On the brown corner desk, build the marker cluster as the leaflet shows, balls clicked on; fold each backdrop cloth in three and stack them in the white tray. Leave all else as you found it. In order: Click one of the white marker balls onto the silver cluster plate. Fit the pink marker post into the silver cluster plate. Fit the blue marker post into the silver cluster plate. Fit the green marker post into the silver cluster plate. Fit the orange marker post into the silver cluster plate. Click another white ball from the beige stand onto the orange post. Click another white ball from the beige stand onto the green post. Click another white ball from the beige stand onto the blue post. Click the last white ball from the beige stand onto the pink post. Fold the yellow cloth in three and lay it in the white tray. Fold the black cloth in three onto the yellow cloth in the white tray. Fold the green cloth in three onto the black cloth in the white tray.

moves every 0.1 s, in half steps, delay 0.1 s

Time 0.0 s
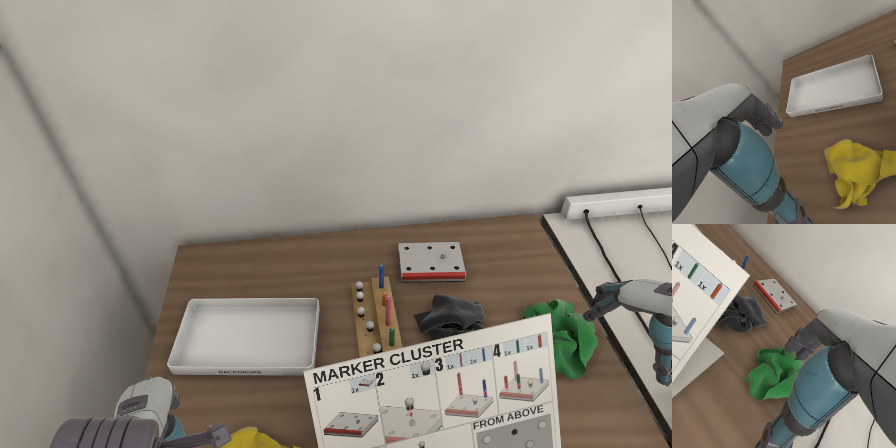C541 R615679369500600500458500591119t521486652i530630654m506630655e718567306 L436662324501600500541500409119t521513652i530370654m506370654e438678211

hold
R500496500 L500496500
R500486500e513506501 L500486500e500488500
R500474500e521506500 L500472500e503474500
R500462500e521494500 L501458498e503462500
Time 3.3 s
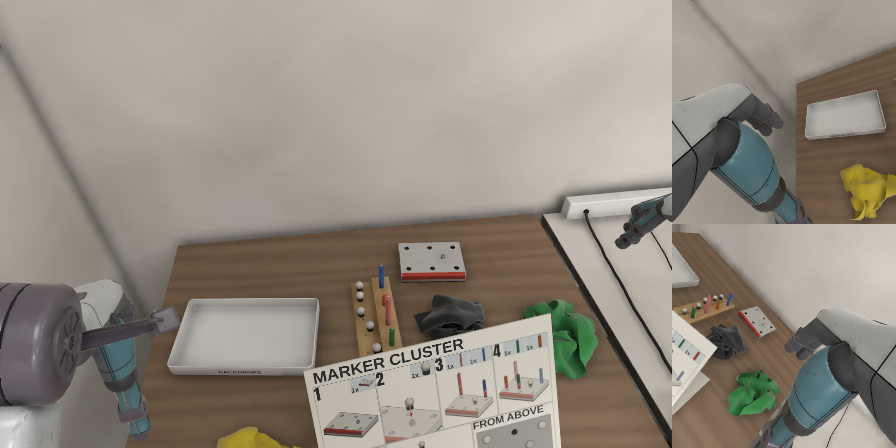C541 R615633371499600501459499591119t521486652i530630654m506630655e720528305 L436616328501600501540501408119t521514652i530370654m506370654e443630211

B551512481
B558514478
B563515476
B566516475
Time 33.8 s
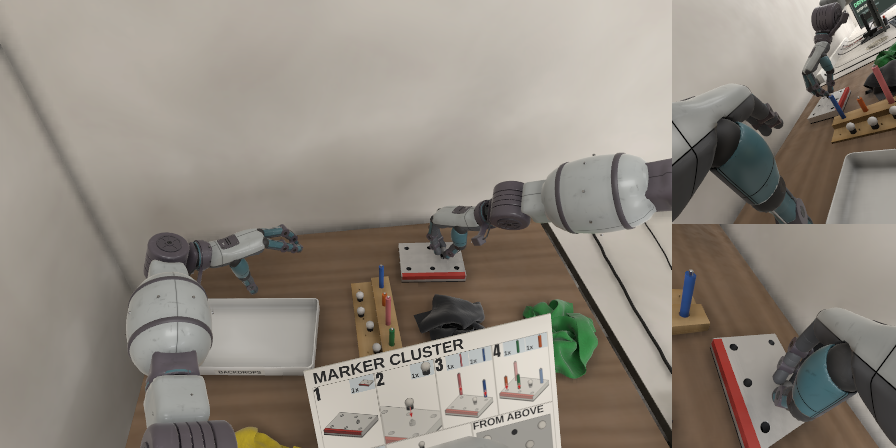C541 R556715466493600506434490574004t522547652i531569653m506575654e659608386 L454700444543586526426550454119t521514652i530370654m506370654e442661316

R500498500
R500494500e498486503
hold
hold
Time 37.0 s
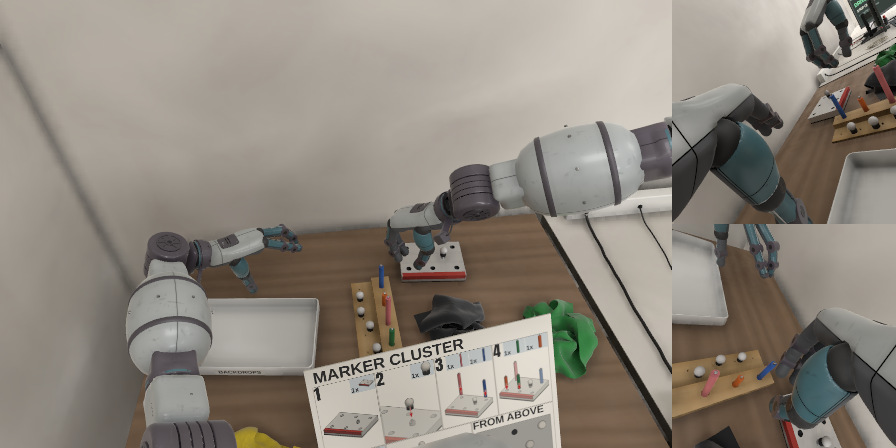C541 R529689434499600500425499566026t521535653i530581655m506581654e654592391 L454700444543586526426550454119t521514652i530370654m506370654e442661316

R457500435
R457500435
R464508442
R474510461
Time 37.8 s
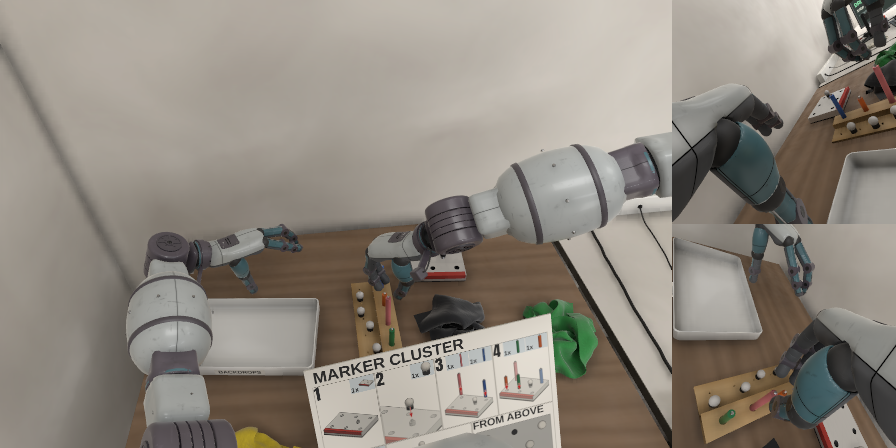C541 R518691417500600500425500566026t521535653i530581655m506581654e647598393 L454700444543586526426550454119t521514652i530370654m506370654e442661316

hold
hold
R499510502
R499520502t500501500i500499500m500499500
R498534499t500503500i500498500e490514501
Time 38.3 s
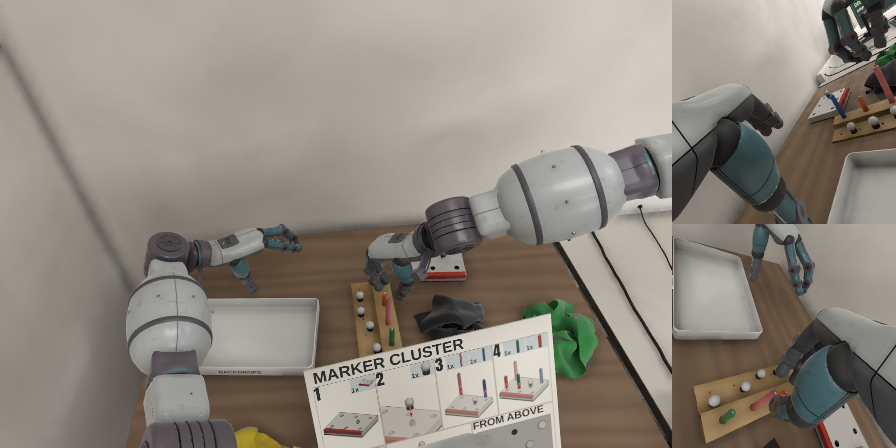C541 R518692417500600500425500566026t521535653i530581655m506581654e647598393 L454700444543586526426550454119t521514652i530370654m506370654e442661316

R500542500t500501500i500499500
R500546500t500502500i500498500m500499500
R498546499500500500500t500506499i500496499m500498500
R500546500t499500500i500499500m501500500
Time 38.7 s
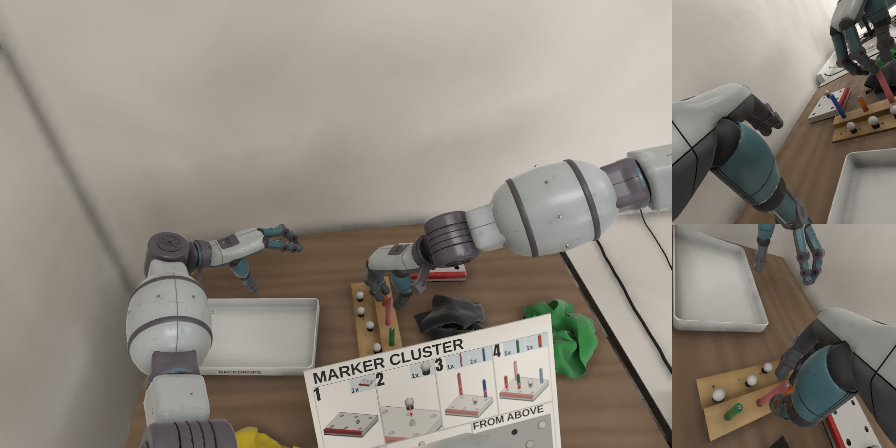C541 R518700417500600500425500566022t522537653i530579655m506580654e645603393 L454700444543587526426550454119t521514652i530370654m506370654e442661316

R500544500t500503499i500498499m500499499
R500538500t500498500i500501500m500499500e492520498
R500526500
R500514500t500498501
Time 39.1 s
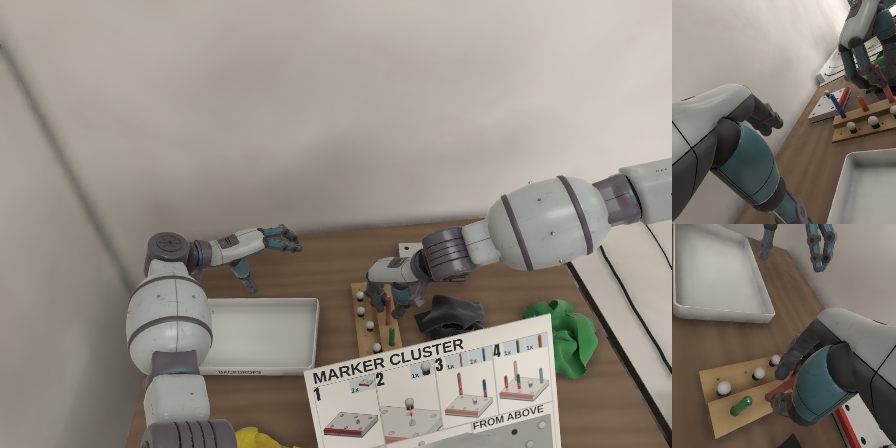C541 R518709417500600500425500566017t521540652i530577654m506579654e644609392 L454700444543587526426550454119t521514652i530370654m506370654e442661316

hold
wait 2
Rt500502500m500499500
Rt500505500i500497500m500496500
Rt500505500m500496500
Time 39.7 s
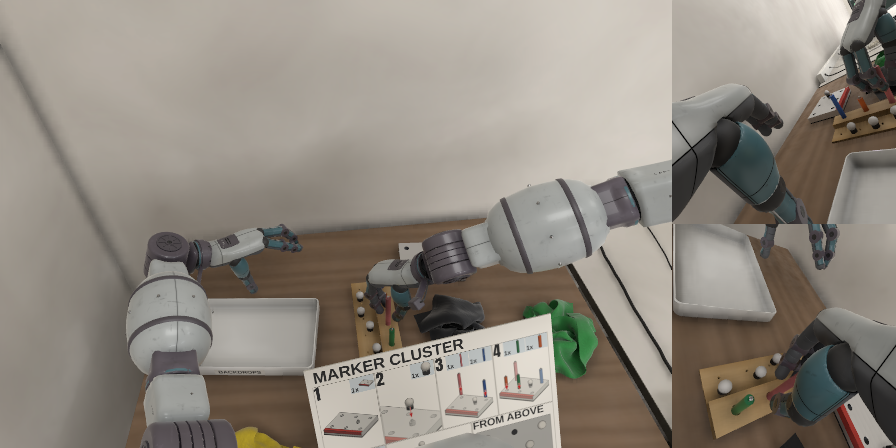C541 R518710417500600500425500566019t521538653i530578654m506578654e643609392 L454700444543586526426550454119t521514652i530370654m506370654e442661316

Rt500505500i500497500m500495500
Rt500505500i500497500m500495500
Rt500505500i500497500m500495500
Rt500505500i500497500m500495500
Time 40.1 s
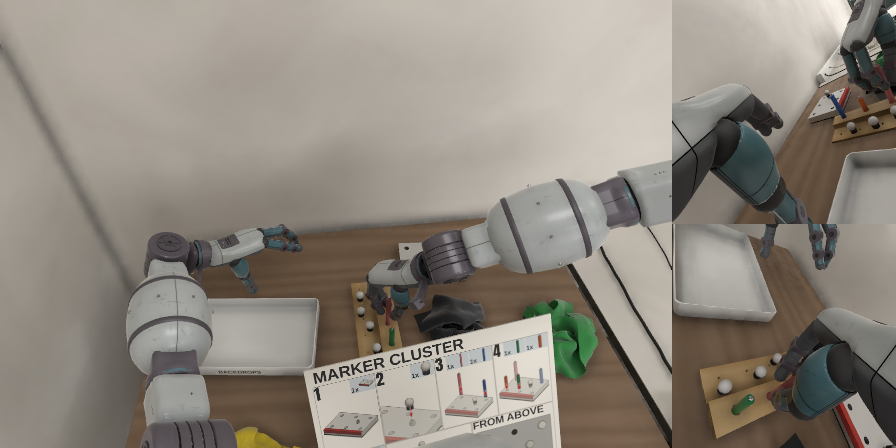C541 R518710417500600500425500566008t522544653i530574654m506572654e643609392 L454700444543586526426550454119t521514652i530370654m506370654e442661316

Rt500505500i500496500m500495500
Rt500499500m500501500
Rt500504498i500499499m500499499
Rt501510496i499497498m500498498
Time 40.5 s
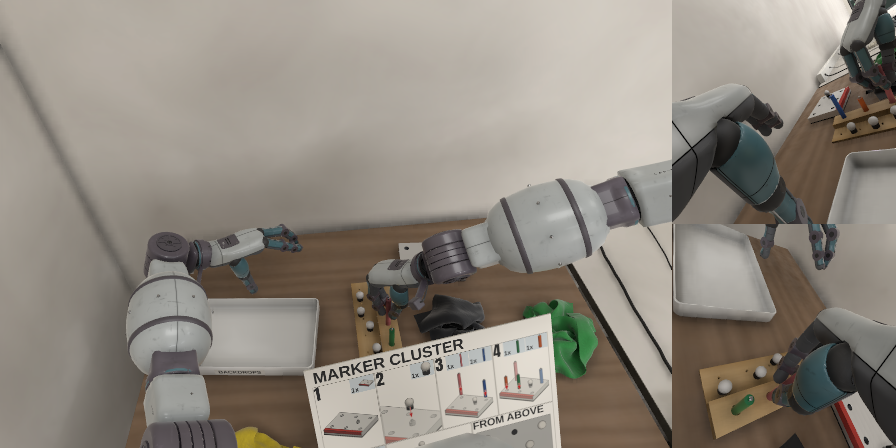C541 R518710417500600500425500566002t522547654i530571655m506568655e643609392 L454700444543586526426550454119t521514652i530370654m506370654e442661316

Rt501514496i499495498m500496498
Rt500509498i500495499
hold
Ri500494498
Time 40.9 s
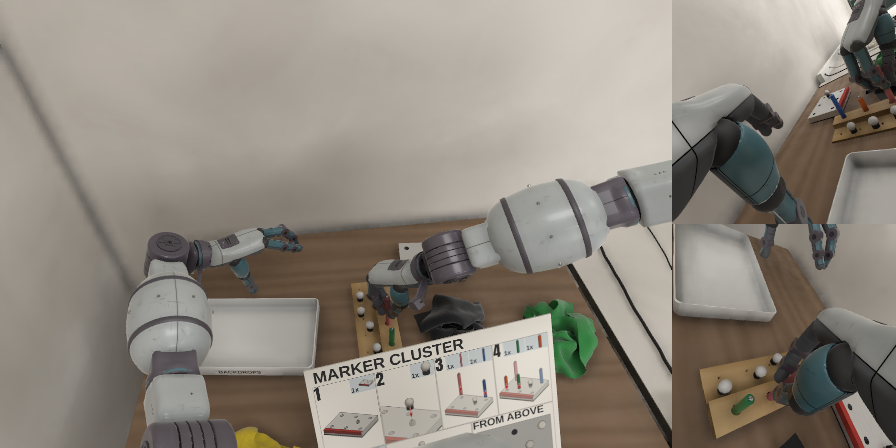C541 R518710417500600500425500566000t522550653i530572654m505569654e643609392 L454700444543586526426550454119t521514652i530370654m506370654e442661316

Rt500508497i499494498m501496499
hold
hold
R500496500t501514495i500490497m500495498
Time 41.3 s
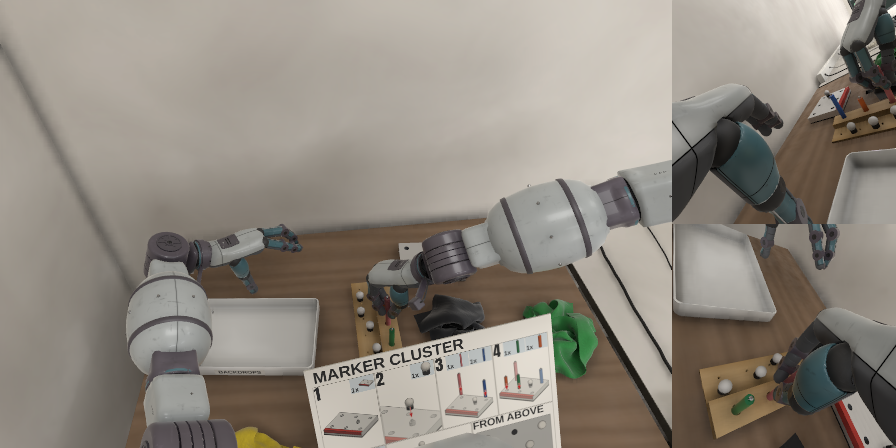C541 R518710417500600500425500566000t522550653i530571654m506568654e643609392 L454700444543586526426550454119t521514652i530370654m506370654e442661316

R500490500t502519493i500487495m500493497
R500488500t502520492i499486495
R500488500i499488495
R500490500
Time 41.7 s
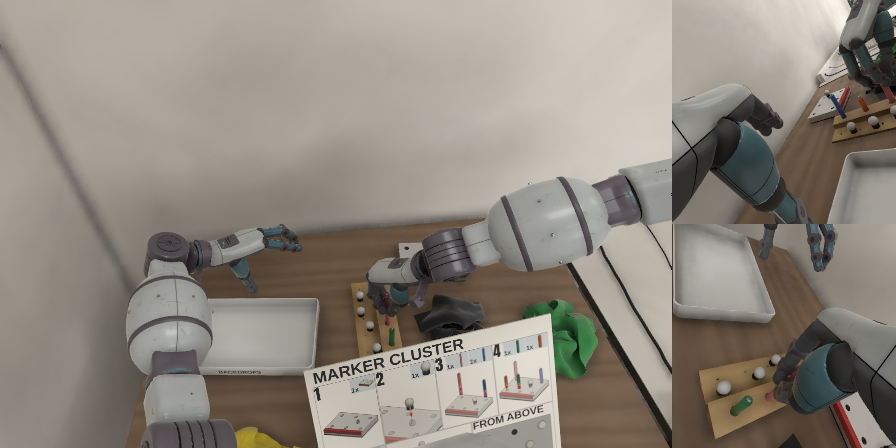C541 R518709417500600500425500566000t522552652i530569654m505567654e644609392 L454700444543586526426550454119t521514652i530370654m506370654e442661316

R500488500
R500488500
R500486500
R500480500
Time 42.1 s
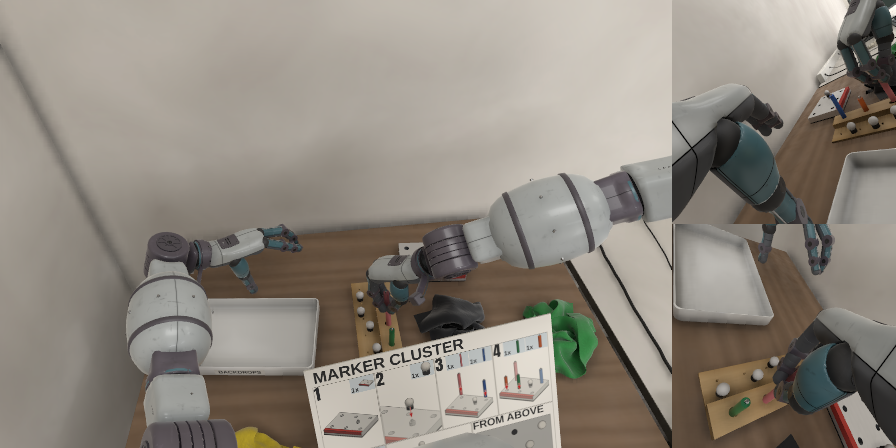C541 R518707417500600500425500566000t522553652i531568653m505567654e644607392 L454700444543586526426550454119t521514652i530370654m506370654e442661316

R500472500
R499466502e501474505
R500466500
R500466500i499493497
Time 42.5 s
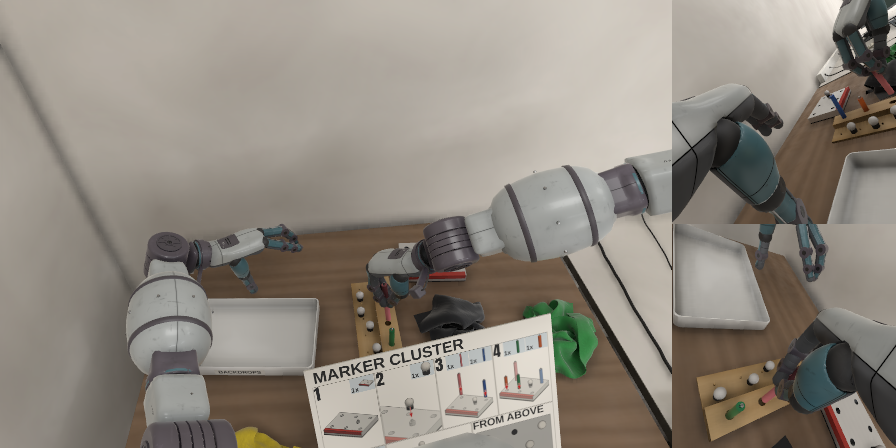C541 R518701417500600500425500566000t522557651i530566652m505566654e645604392 L454700444543586526426550454119t521514652i530370654m506370654e442661316

R500468500
R500480500t503514494i499492497m501494497
R500492500
Rt503515494
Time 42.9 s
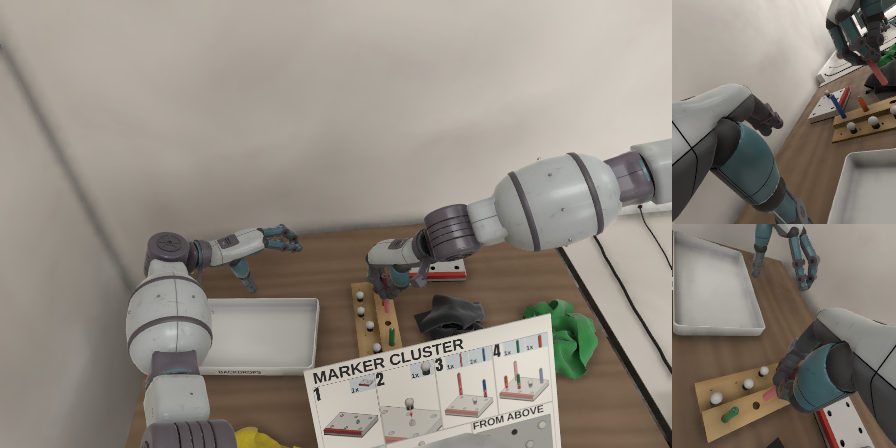C541 R518695417500600500425500566000t521557650i530566652m505566654e646600393 L454700444543586526426550454119t521514652i530370654m506370654e442661316

hold
Ri499490496m501493497
R505494508t503516493
R511486516
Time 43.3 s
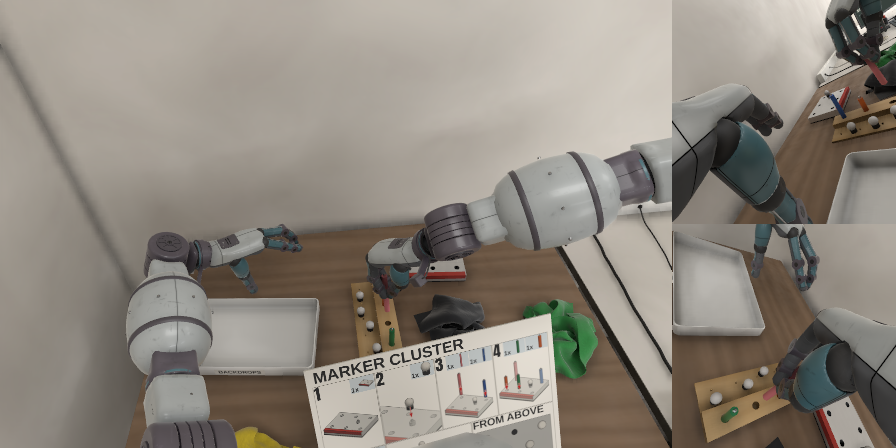C541 R518695417500600500425500566000t521558650i530566653m505567654e646600393 L454700444543586526426550454119t521514652i530370654m506370654e442661316

R522476527i499489495m501492496
R527474532e520468498
R530476541
R526482546502502501500
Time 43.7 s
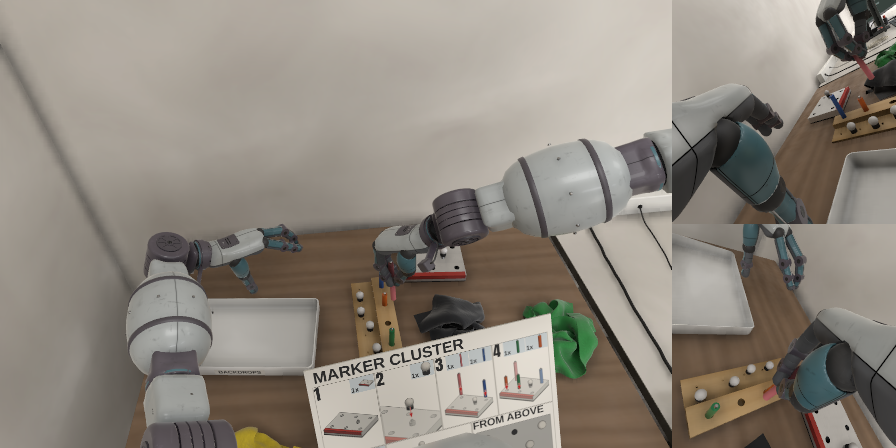C541 R522690423500600500425500566000t520558650i530567653m505567654e649596392 L454700444543586526426550454119t521514652i530370654m506370654e442661316

R524494549503502502500t503513495i499492497m501494497
R522500553505502503500
R522504553508502502500
R522504553508504502500m501493497e509502496
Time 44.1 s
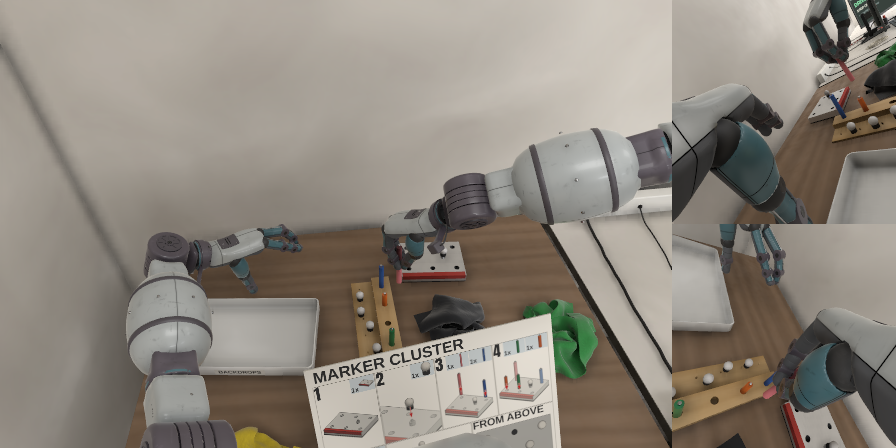C541 R526689432498600502426497567000t520558651i530566653m505567654e653594391 L454700444543586526426550454119t521514652i530370654m506370654e442661316

R521504552507504504500e509502496
R520504553507502504500e509502496
R522506553507502504500
R522506553507502504500
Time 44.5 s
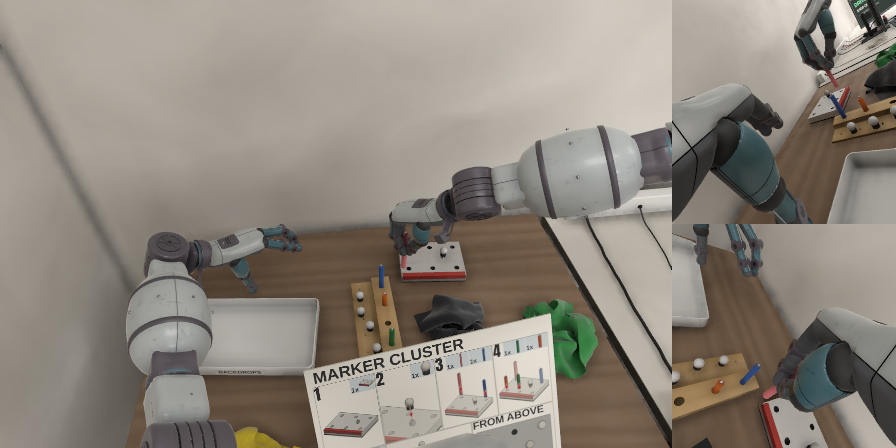C541 R531690443496600507427492568000t520558651i530566653m505567654e654595391 L454700444543586526426550454119t521514652i530370654m506370654e442661316

R522506553507504504500
R518508552
R512512554504502500500
R505516554e477500507
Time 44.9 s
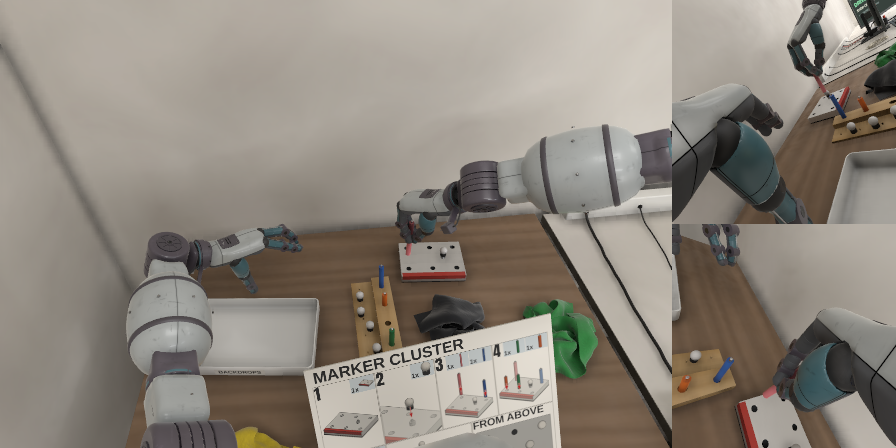C541 R535691456494599511429488569000t520558651i530566653m505567654e655596390 L454700444543587526426550454119t521514652i530370654m506370654e442661316

R504522553t504516493i499490496m501492496e472498509
R501520554t504519492i499488495m501491496e468498511
R502522552t505521490i499486494m502490495
R504526549
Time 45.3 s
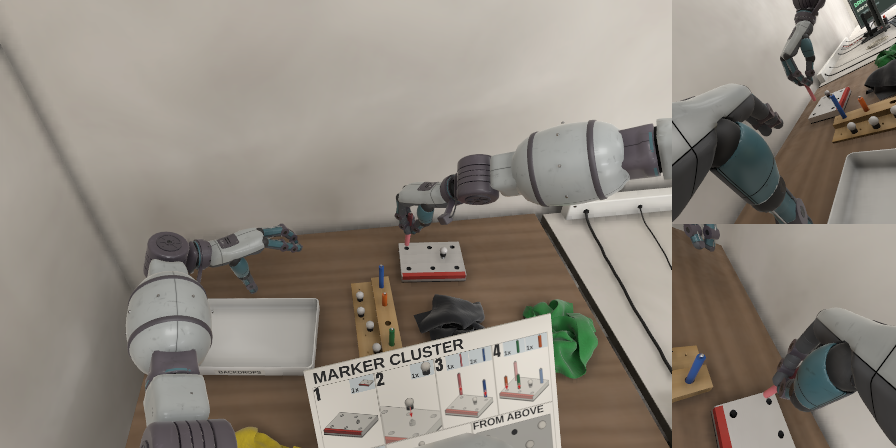C541 R536696467494599512429488569000t520558651i530566653m505566654e650596392 L454700444543587526426550454119t521514652i530370654m506370654e442661316

R502526543t505521490
R501534531
R501538514
R501530505
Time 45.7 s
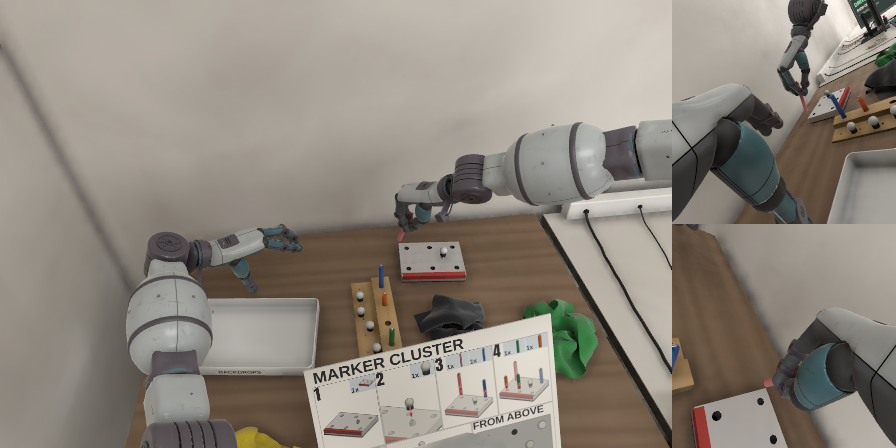C541 R536701474494599512429488569000t519560650i530565653m506566654e643598394 L454700444543587526426550454119t521514652i530370654m506370654e442661316

R499514502
R498506499m500490495
hold
hold
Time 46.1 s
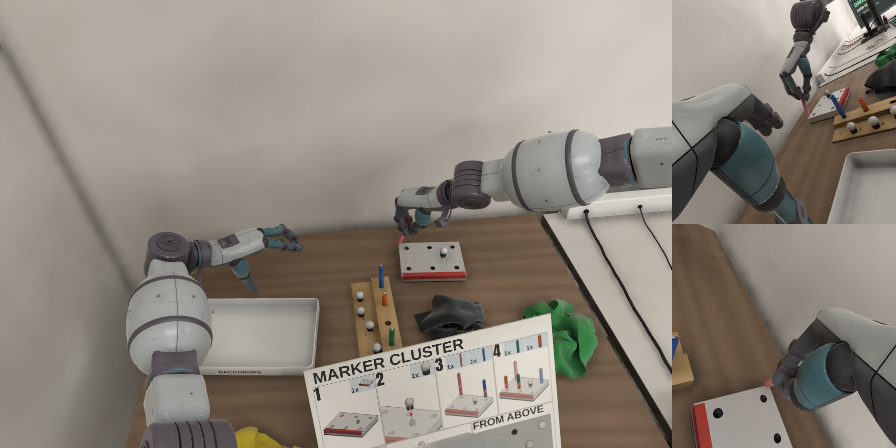C541 R536705475494599512429487569000t518560650i531566653m505566654e642601394 L454700444543587526426550454119t521514652i530370654m506370654e442661316

R500498500499500497500
R500498500497500494500e484478507
R500498500494500490500
R499500502493500489500
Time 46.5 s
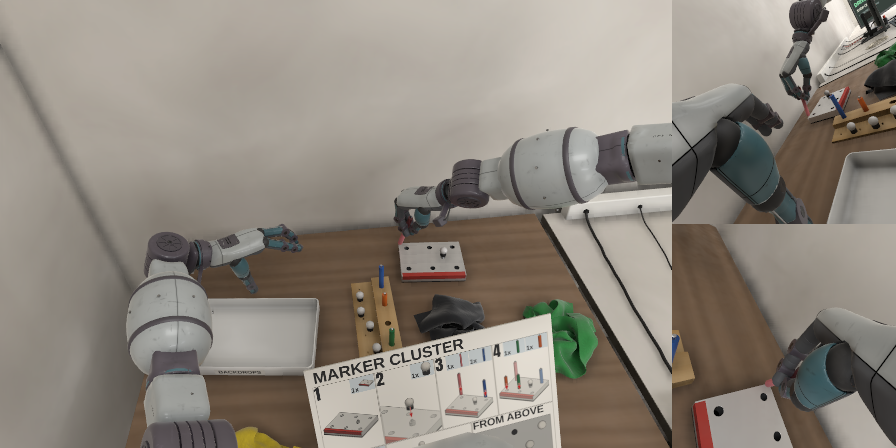C541 R536705475497599511429490569000t518560650i531566653m505565654e641600394 L454700444543587526426550454119t521514652i530370654m506370654e442661316

R499500502492502486500
R500500500492502486500
R500496500492500486500
R500498500492500486500e465480508
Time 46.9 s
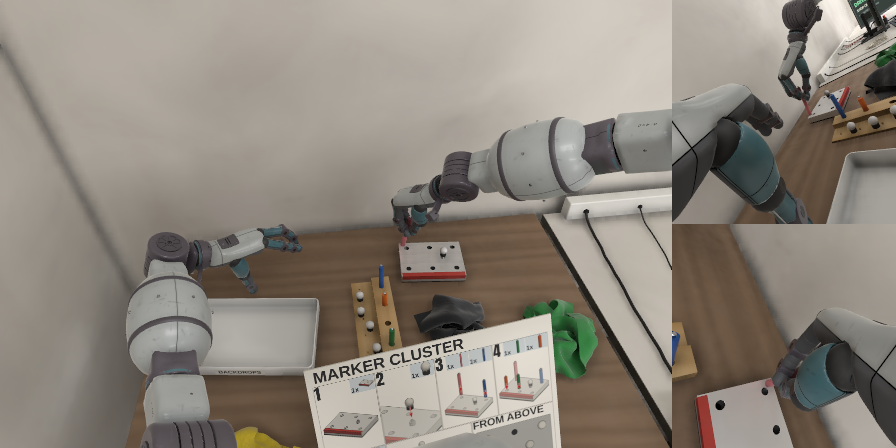C541 R537705474506600506429500570000t518560650i531566653m505565654e635595396 L454700444543587526426550454119t521514652i530370654m506370654e442661316

R500500500493500484500
R497498501493500484500
R498500499493502489500
R498498499495502492500
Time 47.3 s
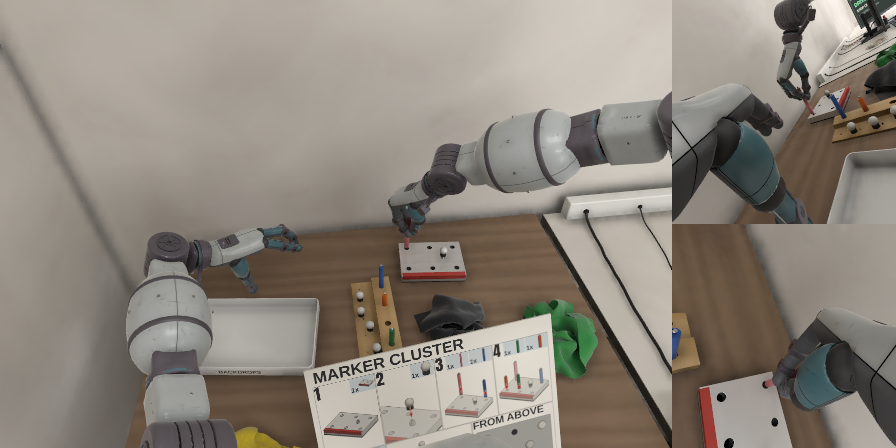C541 R537705474516599500429512570000t518560650i531566653m505565654e628592398 L454700444543586526426550454119t521514652i530370654m506370654e442661316

R500498500499500495500
hold
hold
hold
R498502499
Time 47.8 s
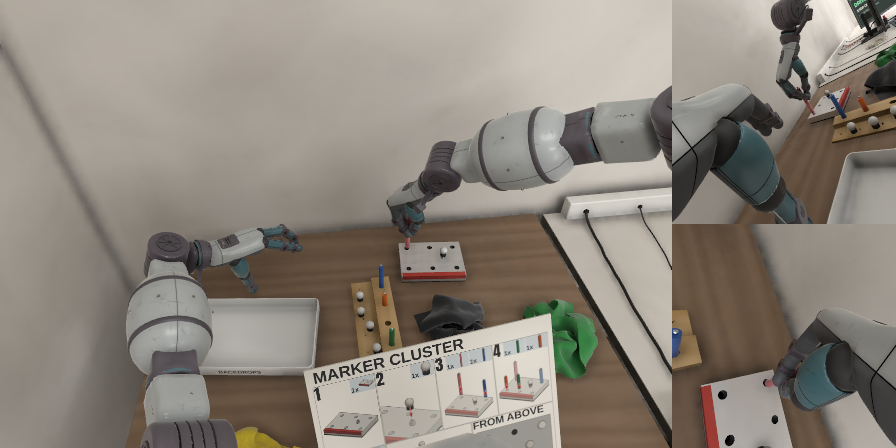C541 R537705474519598499430515570000t518560650i531566653m505565654e626592398 L454700444543587526426550454119t521514652i530370654m506370654e442661316

R497504501
R497506501
R498506499
R500504500
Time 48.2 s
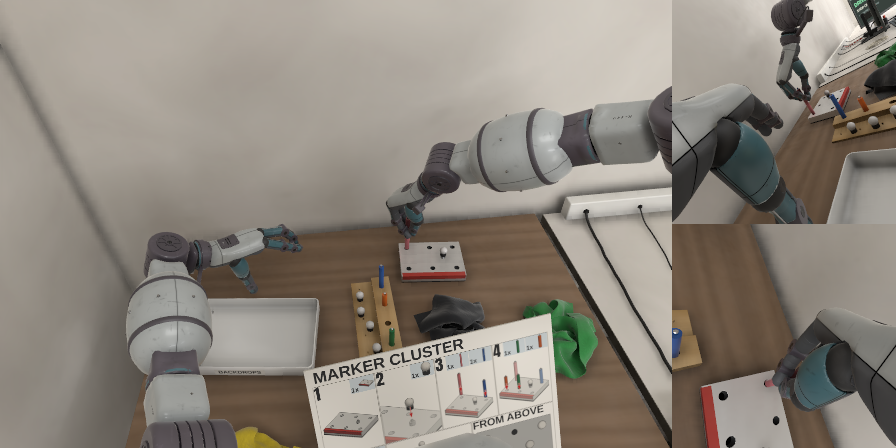C541 R537706474519598499430515570000t518560650i531566653m505565654e625592398 L454700444543587526426550454119t521514652i530370654m506370654e442661316

R500506500
R500506500
R500506500
R500502500
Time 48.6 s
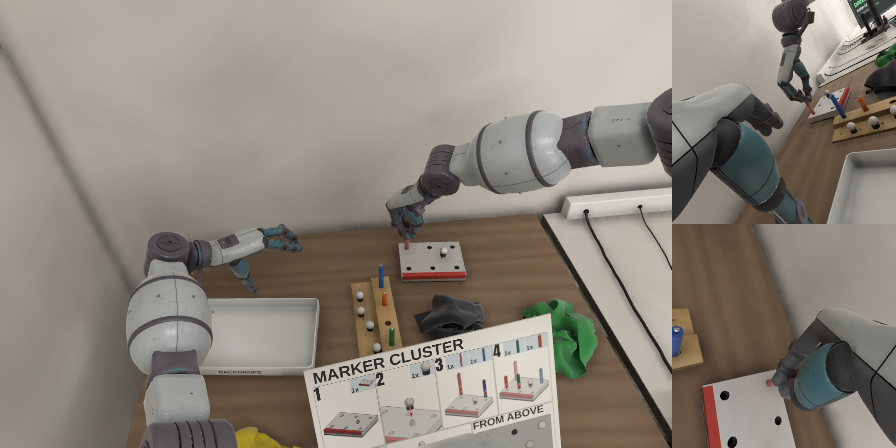C541 R537707474519598499430515570000t518560650i531566653m505565654e625593398 L454700444543587526426550454119t521514652i530370654m506370654e442661316

hold
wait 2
R500504500
R499506502
hold
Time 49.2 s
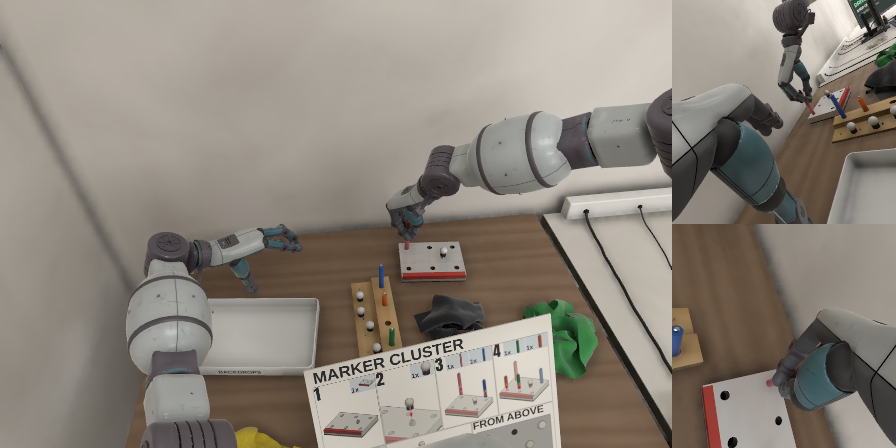C541 R537708474519598499430515570000t518560650i531566653m505565654e625594398 L454700444543586526426550454119t521514652i530370654m506370654e442661316

hold
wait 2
R501504498
R500506500
hold
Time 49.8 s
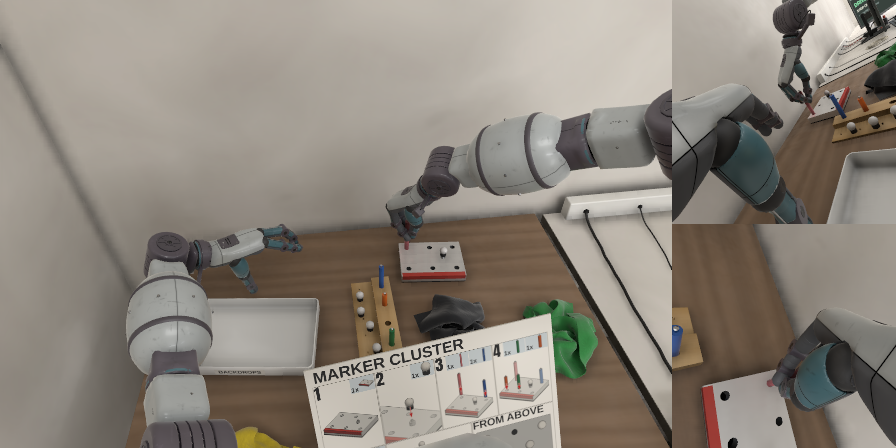C541 R536708474519598499430515570000t518560650i531566653m505565654e624594398 L454700444543586526426550454119t521514652i530370654m506370654e442661316

hold
hold
R501504498
R501506498
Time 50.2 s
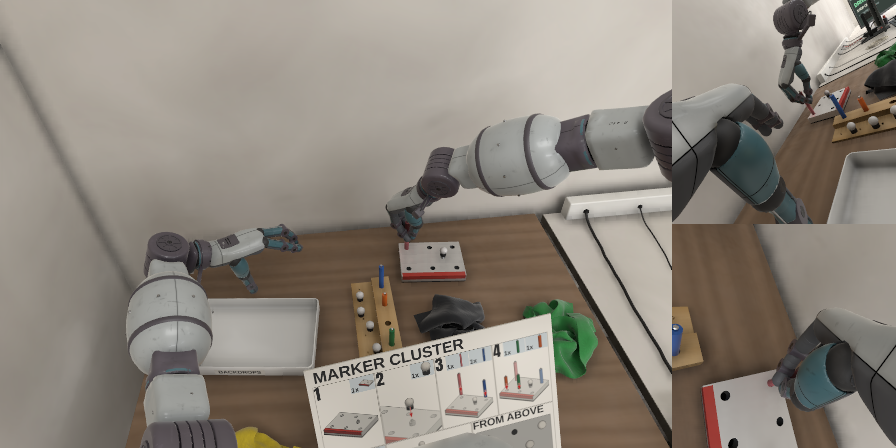C541 R536709474519598499430515570000t518560650i531566653m505565654e624595398 L454700444543586526426550454119t521514652i530370654m506370654e442661316

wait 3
R500500500
hold
R500504500
R500506500
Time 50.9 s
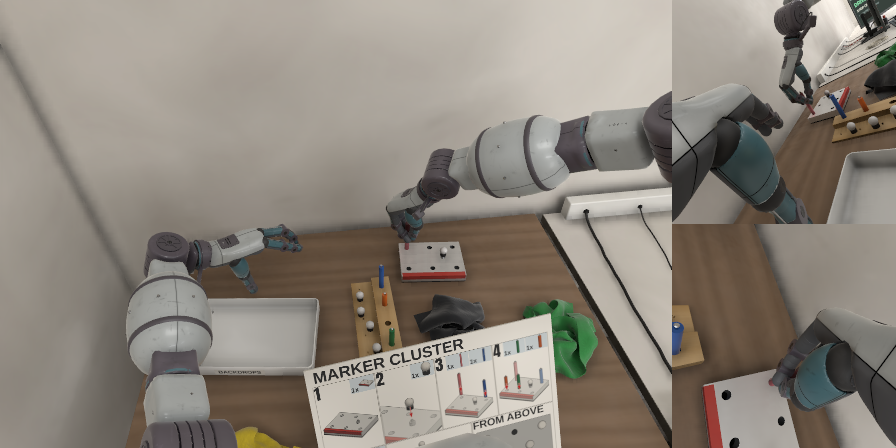C541 R536710474519598499430515570000t518560650i531566653m505565654e624595398 L454700444543586526426550454119t521514652i530370654m506370654e442661316

hold
hold
hold
R500502500
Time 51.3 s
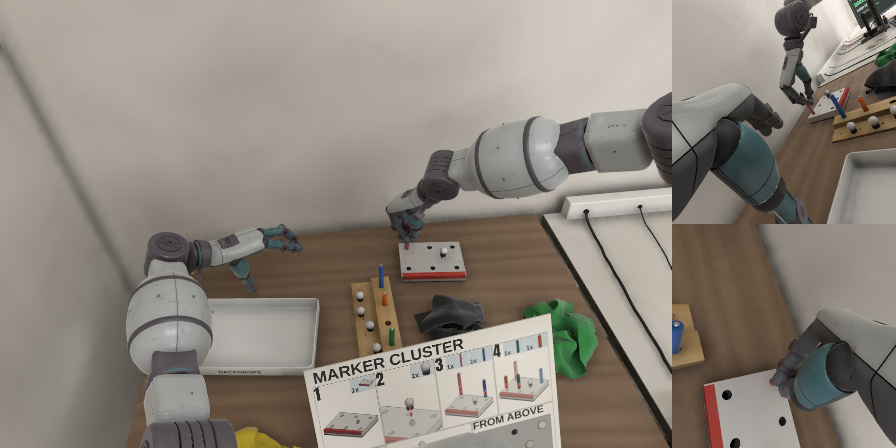C541 R536710474519598499430515570000t518560650i531566653m505565654e624596398 L454700444543586526426550454119t521514652i530370654m506370654e442661316

R500506500
hold
hold
hold
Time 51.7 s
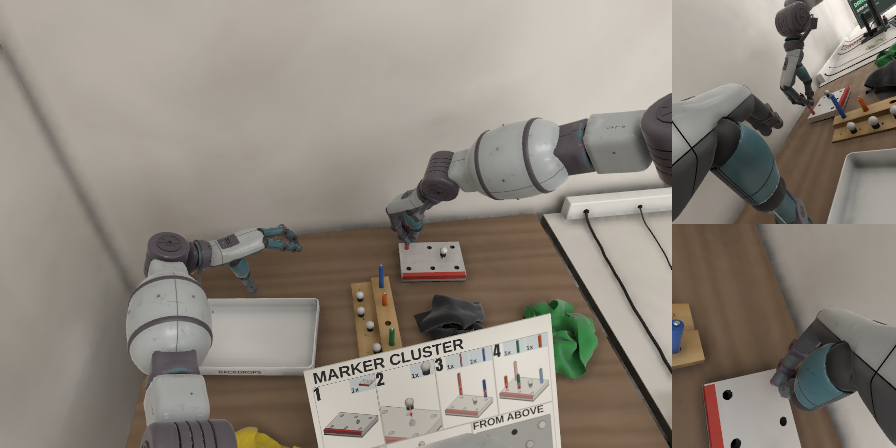C541 R536711474519598499430515570000t518560650i531566653m505565654e624596398 L454700444543586526426550454119t521514652i530370654m506370654e442661316

R500504500
R500506500
hold
hold
hold
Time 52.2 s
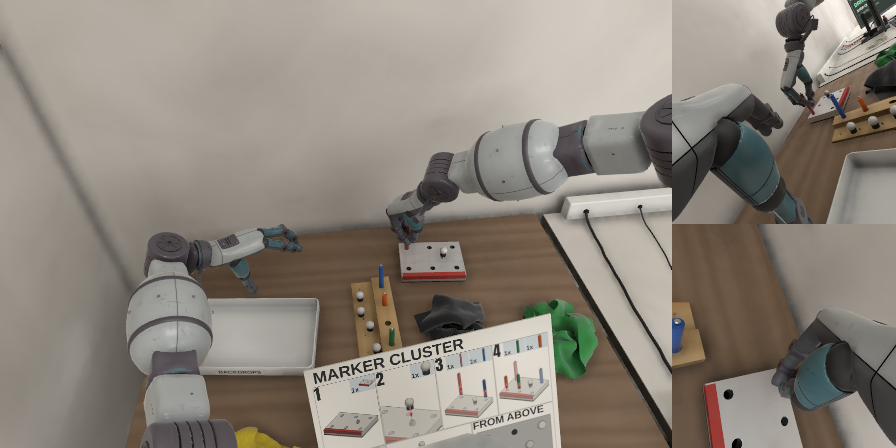C541 R536712474519598499430515570000t518560650i531566653m505565654e624597398 L454700444543587526426550454119t521514652i530370654m506370654e442661316

R499500502
R495500504t505508496i499493497m501498498
R494500506t504487502i500508500m501509500
R494500506t504477503i500517501m501517500e490498501
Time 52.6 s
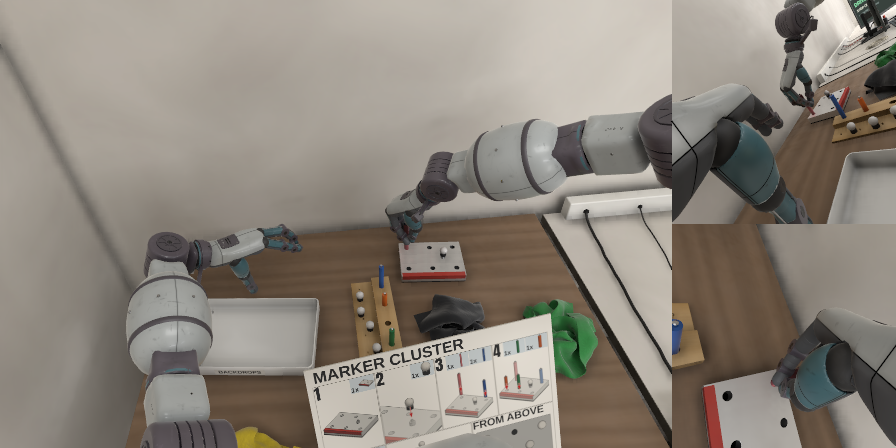C541 R536712474519598499430515570000t518560650i531566653m505566654e623597398 L454700444543587526426550454119t521514652i530370654m506370654e442661316

R495500504t504477504i500519502m500515501e492498502
R491500507t501481502i499519502m501513501e490500501
R490500508i499517502m501513501
R489502510i498516502m502512501
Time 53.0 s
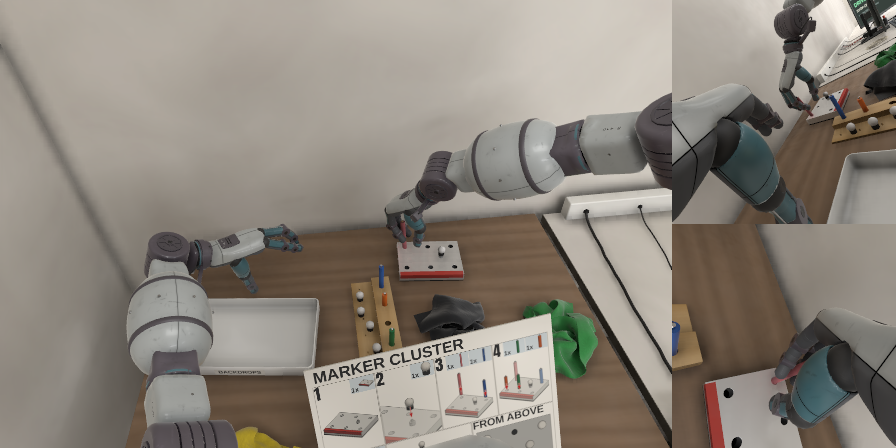C541 R536712475519598499430515570022t522536653i531578653m505580653e622597398 L454700444543587526426550455119t521514652i530370654m506370654e442661316

R490502508i498514502
R490502508
Rm502506502
Ri497511502m502505502
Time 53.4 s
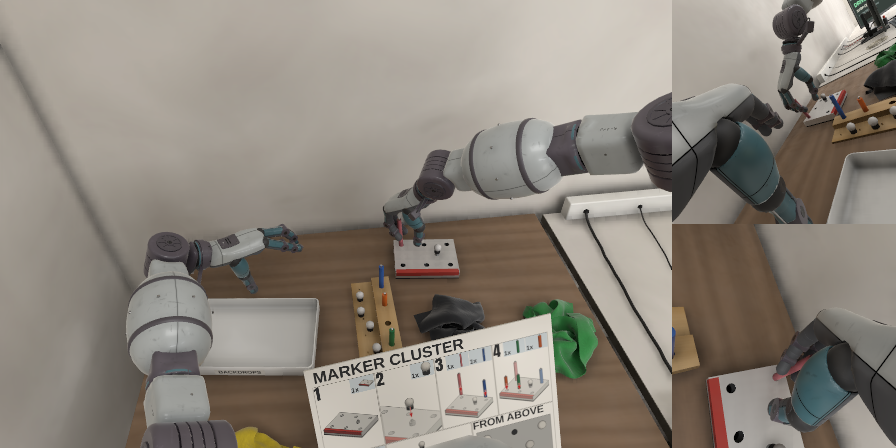C541 R535711476519598499430515570035t522531653i531585654m505588654e621597398 L454700444543587526426550455119t521514652i530370654m506370654e442661316

Rm502503501
hold
Rm503502501
Ri497509501
Rm503501501
hold
R495504504m503501500
R496502502m503500500
R499500502i496509501
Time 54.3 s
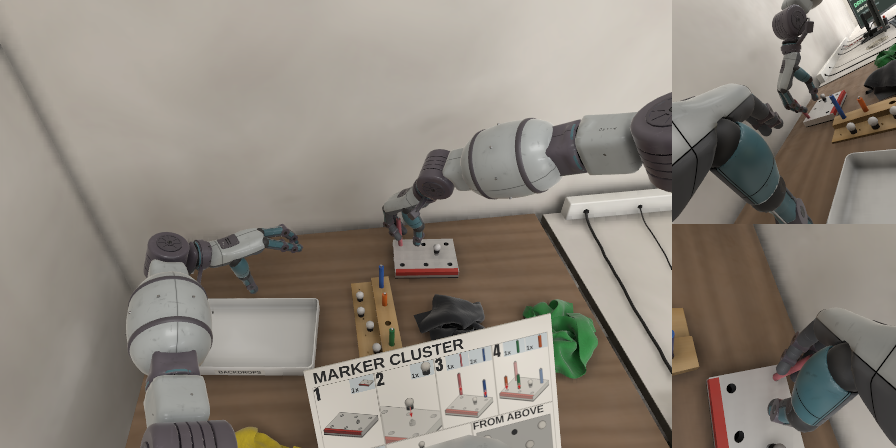C541 R534711476519598499430515570035t522531653i530585654m505587655e620597398 L454700444543586527426550454119t521514652i530370654m506370654e442661316

R499498502
R496494502500500500500m503499500
R496492502i496508501m503498500
R495488504
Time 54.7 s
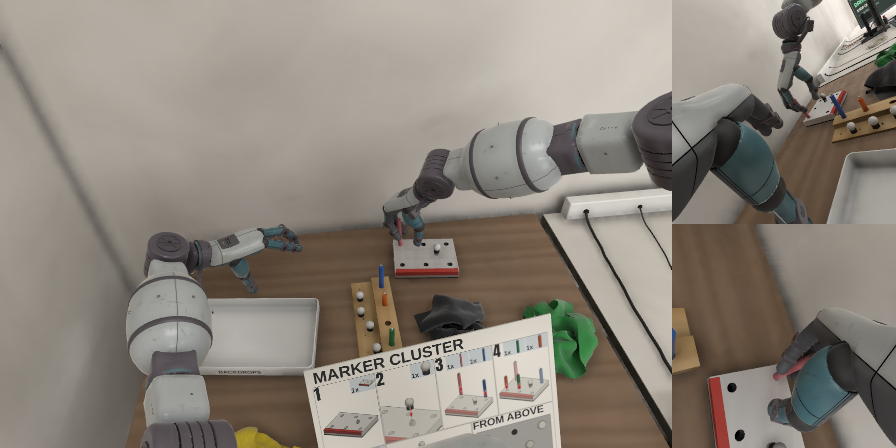C541 R535711476519598498430515570036t522531653i530587655m505588655e621597398 L454700444543587526426550454119t521514652i530370654m506370654e442661316

Rm503496500
Ri495505501
Rm504494498
Ri495503500m504493498
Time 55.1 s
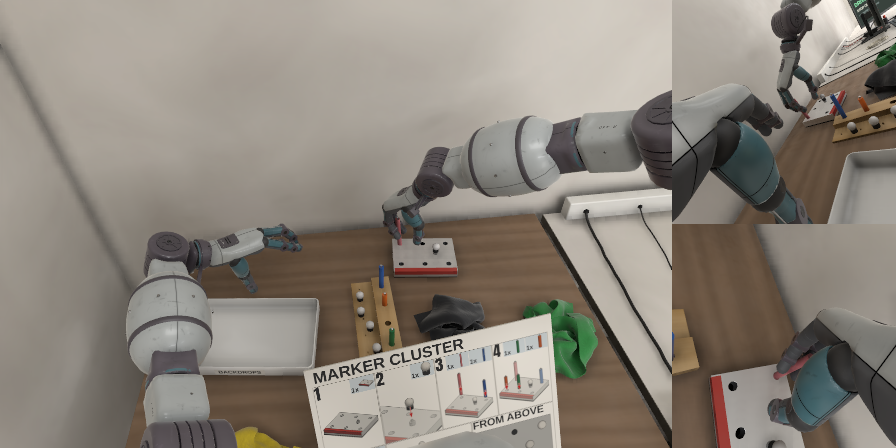C541 R534710476520598498430516570038t522531653i530589656m505590656e621597398 L454700444543586526426550454119t521514652i530370654m506370654e442661316

R499494502m503493497
Ri496502499m503492497
hold
Ri496502499m503492497
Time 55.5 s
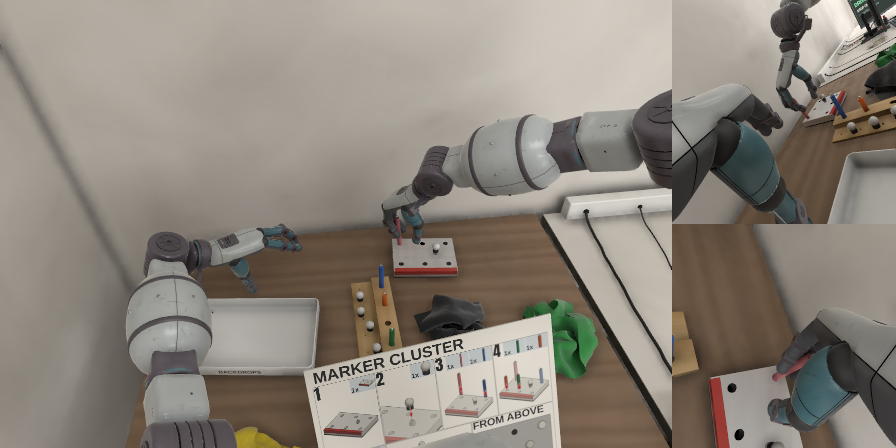C541 R534710476519598498430515570036t522531653i530587655m505588655e621596398 L454700444543586527426550454119t521514652i530370654m506370654e442661316

Ri496502500
R503504499i496502500m503492498
R505508496
R507508492i496502500
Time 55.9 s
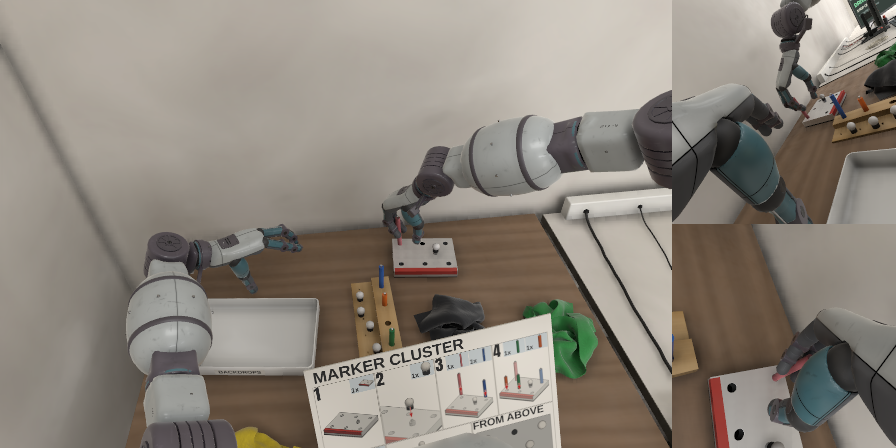C541 R534710476519598499430515570035t522531653i530586655m506586654e621596398 L454700444543586526426550454119t521514652i530370654m506370654e442661316

R510506492
hold
R504500498
Ri495501500m503492497
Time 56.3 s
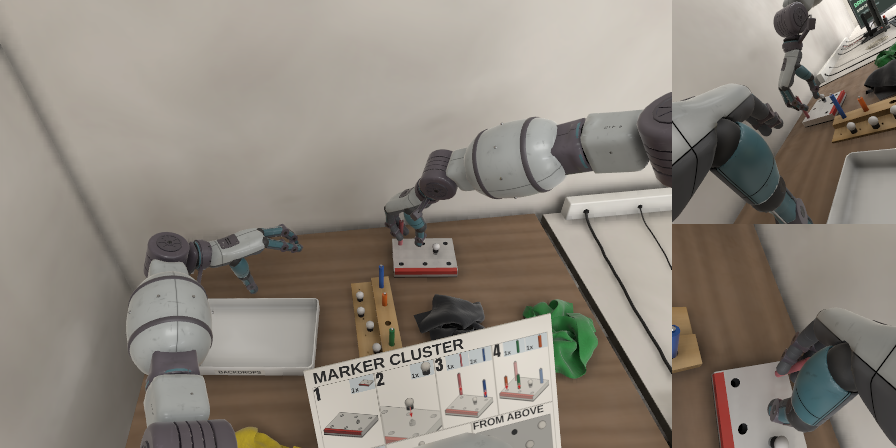C541 R535711475519598499430514570035t522531653i530586655m506586655e623596398 L454700444543586526426550454119t521514652i530370654m506370654e442661316

hold
hold
R504498498i496501500
R506496497
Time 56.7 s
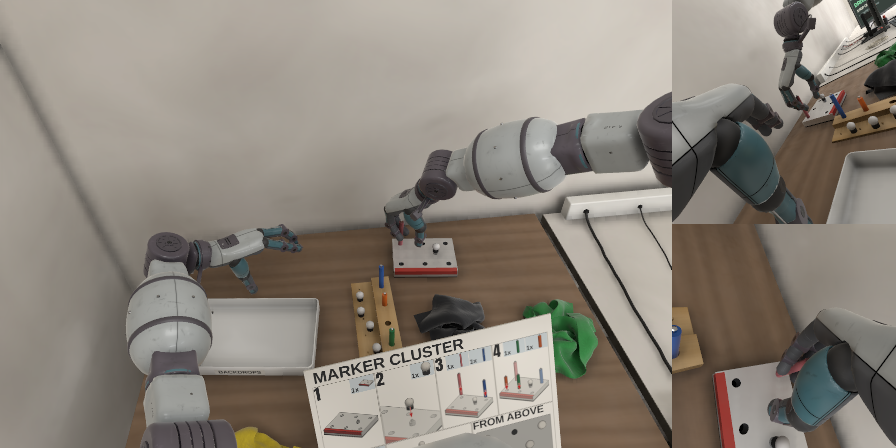C541 R535711475519598499430514570034t522531653i530586655m506585654e623596398 L454700444543586526426550454119t521514652i530370654m506370654e442661316

R508494495
Rm504492498
hold
Ri496500500
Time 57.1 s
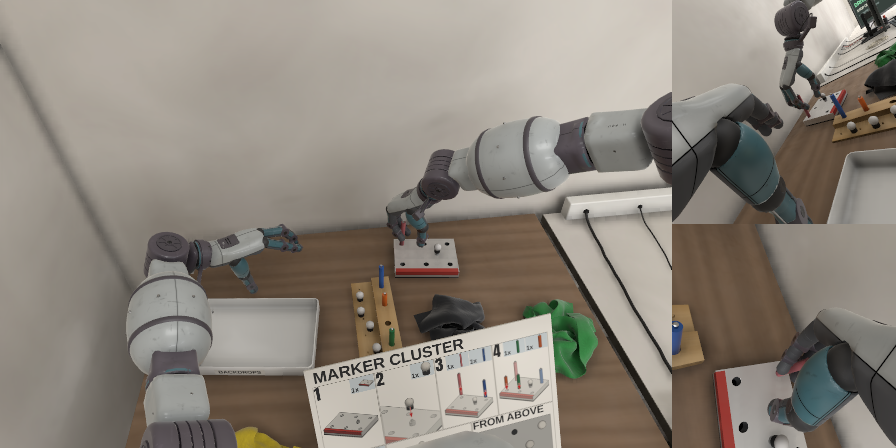C541 R537710474519598498430515570035t522531653i530586655m506586655e624596398 L454700444543586526426550454119t521514652i530370654m506370654e442661316

Ri496499499
R497498501
R495500504
R495500504
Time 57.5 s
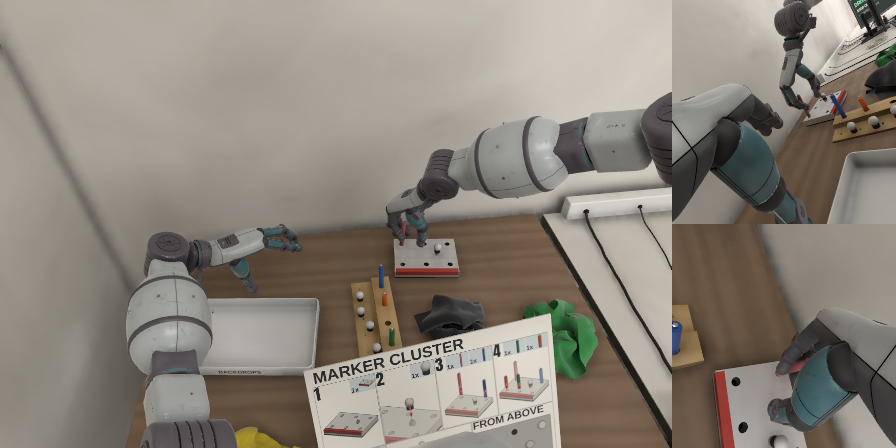C541 R536711474519598498430515570034t522531653i530585655m506585655e624596398 L454700444543586526426550454119t521514652i530370654m506370654e442661316

Ri495500500m503493498
hold
hold
R500500500m503495498
R498500499i495502500
